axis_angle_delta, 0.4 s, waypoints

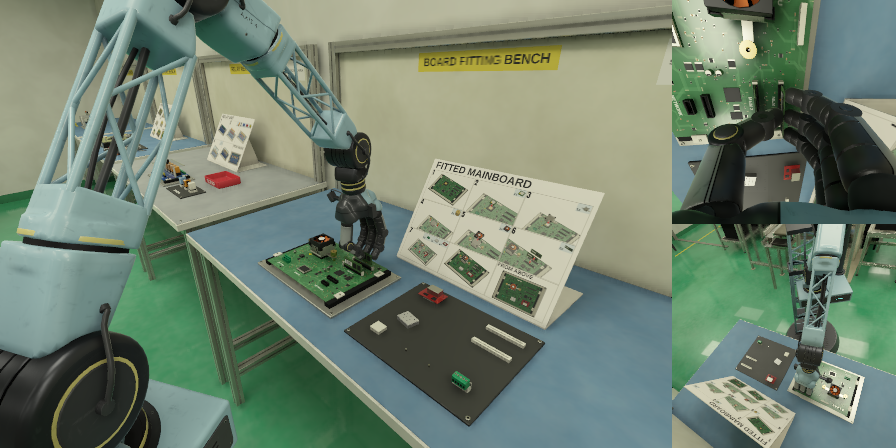R 720 -162 67, 12 -8 -99, 83 -54 15, 0, tips 0 -12 175, 30 8 177, 0 9 178, -30 9 177. Base. Camera -105 -378 527, 86 30 -41, 31 -95 -5

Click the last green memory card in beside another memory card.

position: 0.0 0.0 -0.6; thumb: 0.0 2.1 -1.1; index: 0.0 -1.1 -0.5; middle: 0.0 -1.2 -0.5; ring: 0.0 -1.1 -0.4
base: 0.0 0.0 0.0
